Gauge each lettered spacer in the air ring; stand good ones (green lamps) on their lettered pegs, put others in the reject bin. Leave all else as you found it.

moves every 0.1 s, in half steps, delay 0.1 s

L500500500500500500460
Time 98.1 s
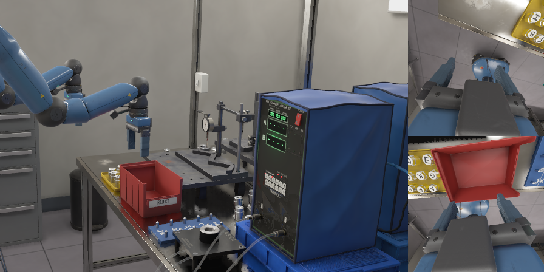C514 R446629696500600500555500416094e384584648 L368626790500600500555500416094e313591736

R501492494503502495500 L510504490502502498460
R501478485506504491500 L528512476502506498460
R501464473511506483500 L546522458503510495500
R500452463513510477500 L564530444504512491500
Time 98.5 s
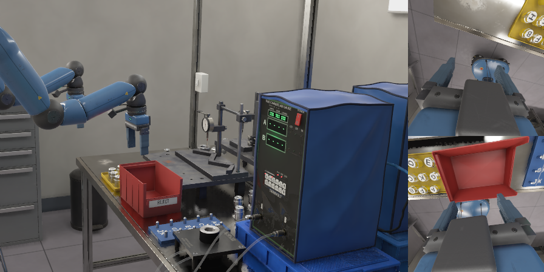C514 R447624693508600505552500415094e380588644 L374629785502600501551500414083e314591733

R502444459515510474500 L572534434506514491460
R501440457515510472500 L573536431506514489470
R501440457514512470500 L573538429504514489500
R502440459514512470500 L575536429504514489500
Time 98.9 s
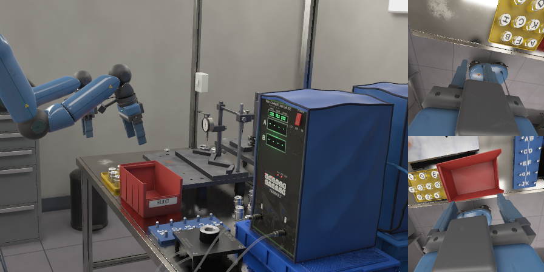C514 R447612684529595515545500411094e371594636 L390638769509599505542500409038e317592726

R500442463513510473500 L575534429505516487500
R501450467512508477500 L575536429505516487500
R501462473508508482500 L573536427503514487500
R500472482505506487500 L574534425503514485500
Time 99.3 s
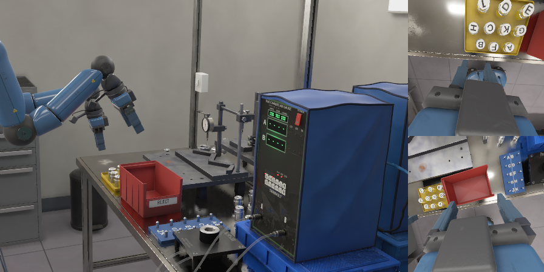C514 R447601677547586520539500408094e365596630 L406646754519598507531501405038e321591721

R500484490502502491500 L569532430503514485500
R499494496 L561528438501512487500
L549522451502508489500
L537516464502506491500
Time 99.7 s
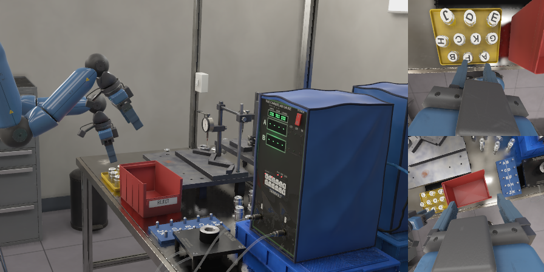C514 R447598675550584520538500407094e363597629 L420652740528596507523500403038e326590717

L524508477
L510502490500502498500
hold
L500500500
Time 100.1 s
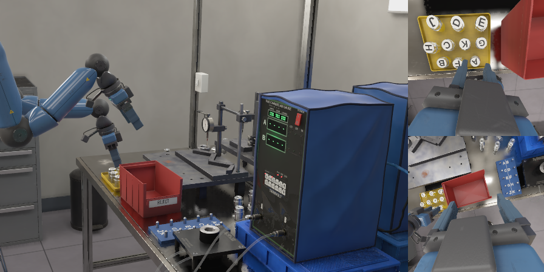C514 R447598675550584520538500407094e363597629 L423653737530595506521500402038e327589717

hold
hold
L500502500
L500518500
L500536500
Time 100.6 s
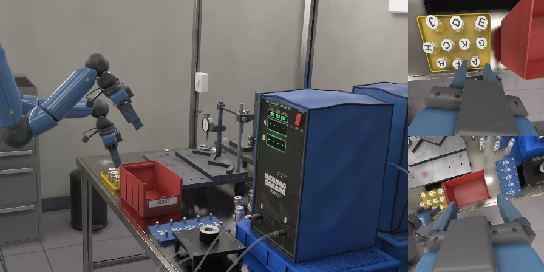C514 R447598675550584520538500407094e363597629 L423655737530595506521500402038e328589717

L500546500
L500548500
L498540500
L498528500
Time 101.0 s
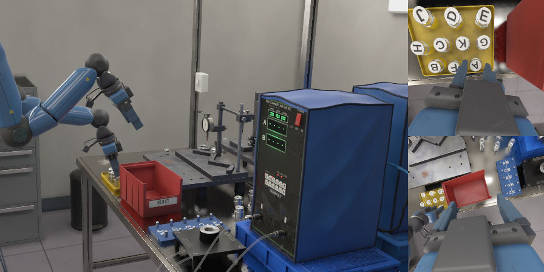C514 R447598675550584520538500407094e363597629 L423665737530595506521500402038e330587717

L500514500
hold
hold
L500500500500500500461
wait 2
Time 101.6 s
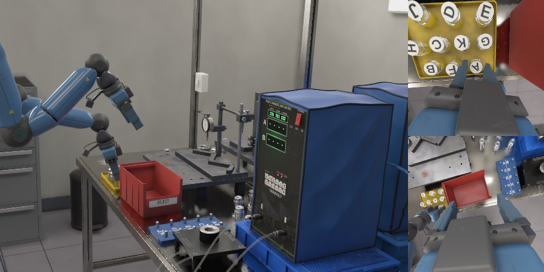C514 R447598675550584520538500407094e363597629 L423667737530595506521500402038e331587717

hold
hold
hold
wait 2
R505494513501494496500 L498484500
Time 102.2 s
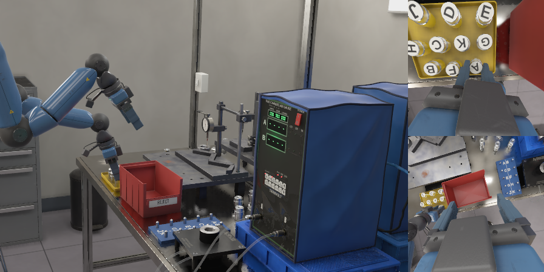C514 R447598675550584520538500407094e363597629 L423667737530595506521500402029e331587717

R508486529505484493500 L498466500
R509480545506476491500 L502444500
R512478555507470486500 L500430502
R511476561509466486500 L498418511
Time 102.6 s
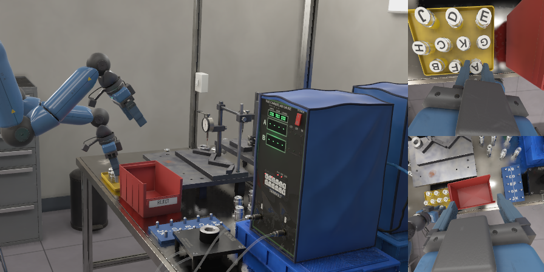C514 R449595683551580530550500414094e365596631 L423659737530595506521500402029e328589717

R509474563511466485500 L497412525498498502500
R509474563511466485500 L495410544499496506500
R509478563512468487500 L494414560498494509500
R508480560512470489500 L493424563498494509500
